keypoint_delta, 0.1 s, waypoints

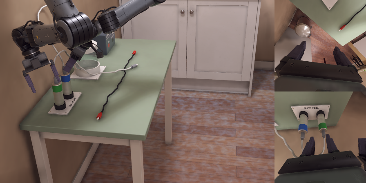R -334 691 1519, -59 81 2, -3 0 -100, 39. L -396 687 1348, 30 93 -19, 91 -23 35, 94. Base. Camera 1678, -2 48 88, 100 5 0

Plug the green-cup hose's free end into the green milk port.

R563481552500499500500499500 L501500500498501501498500500 B500500500
